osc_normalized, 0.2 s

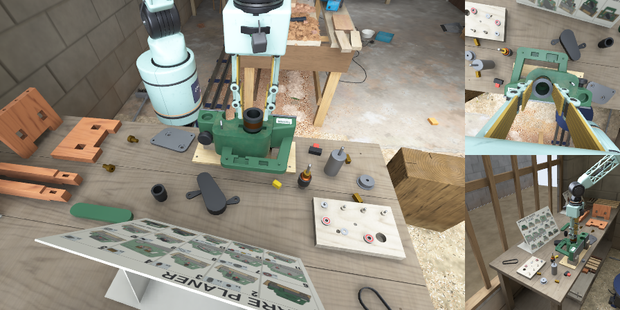R 500 -553 208, 0 0 -100, -100 0 0, 53. Camera 535 -1018 582, -13 62 -77, 99 16 -4

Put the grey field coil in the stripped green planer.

[-0.007, -0.002, -0.038, 0.000, 0.000, 0.000, 0.50]
